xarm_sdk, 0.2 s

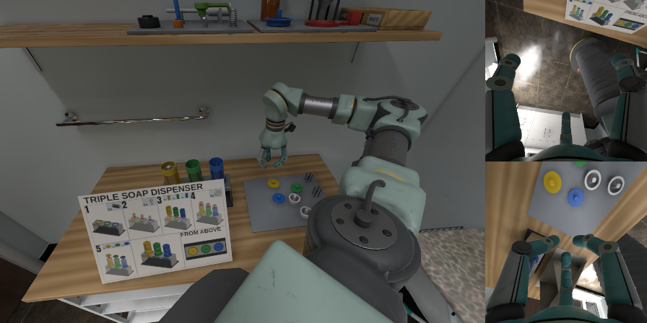R 332 -520 239, 0 0 -100, -73 68 0, 26, tips 0 -21 147, 18 11 146, -18 10 147. L 429 141 483, 0 0 -100, 0 -100 0, 142, tips 0 82 147, 71 -41 147, -71 -41 147. Base. Head -50 41. Camera 80 -66 693, 48 -57 -66, -76 -65 0
right.set_servo_cartesian([332.3, -519.9, 238.6, -180.0, 0.4, -132.8])
right.set_gripper_position(154)
right.move_thumb(0.0, -20.8, 146.8)
right.move_index(17.8, 10.7, 146.2)
right.move_middle(-18.4, 10.5, 146.7)
left.set_servo_cartesian([429.4, 141.1, 482.9, -180.0, 0.1, 0.0])
left.set_gripper_position(850)
left.move_thumb(0.0, 82.0, 146.6)
left.move_index(71.1, -41.0, 146.5)
left.move_middle(-71.1, -41.0, 146.5)
base.move(0.0, 0.0, 0.0)
head.move(-49.7, 41.3)

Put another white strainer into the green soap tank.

right.set_servo_cartesian([284.7, -559.0, 214.9, -180.1, 0.2, -132.8])
right.move_thumb(0.0, -21.2, 146.7)
right.move_index(17.8, 9.9, 146.2)
right.move_middle(-18.3, 10.3, 146.7)
left.set_servo_cartesian([429.4, 140.9, 482.9, -180.0, 0.1, 0.0])
base.move(-0.1, -0.1, 0.0)
head.move(-49.6, 41.3)
